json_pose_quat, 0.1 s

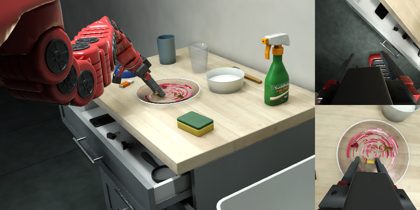R 805 -170 161, 37 -38 -85, -71 -70 0, 49. L 683 203 267, 0 0 -100, 0 -100 0, 80. Camera -449 -574 730, 86 28 -43, 27 -96 -10
{"right": {"position": [0.805, -0.170, 0.161], "rotation": [0.109, 0.887, -0.370, 0.255], "gripper": 0.049}, "left": {"position": [0.683, 0.203, 0.267], "rotation": [0.001, 1.000, 0.000, -0.001], "gripper": 0.080}}

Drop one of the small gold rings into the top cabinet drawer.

{"right": {"gripper": 0.009}, "left": {"rotation": [0.001, 1.000, 0.000, 0.000]}}
